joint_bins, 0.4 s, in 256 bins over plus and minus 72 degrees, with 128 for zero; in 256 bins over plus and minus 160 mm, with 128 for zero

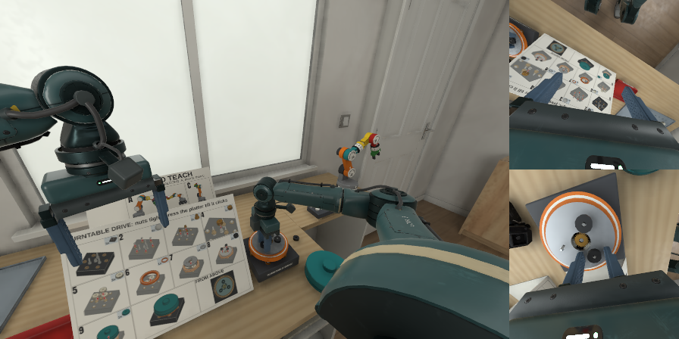R joints 52 71 -59 99 78 -86 -47, 428 -407 92, 0 1 -100, -95 31 0, 36. L joints 110 2 -82 78 -71 102 -100, 412 -65 356, 0 0 -100, 0 100 0, 110. Torso joints 392. Base. Camera 98 -62 575, 68 -62 -40, -67 -74 0

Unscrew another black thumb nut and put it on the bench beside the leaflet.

128 128 128 128 128 128 218 83 128 128 128 128 128 128 128 255 127 128 128 128
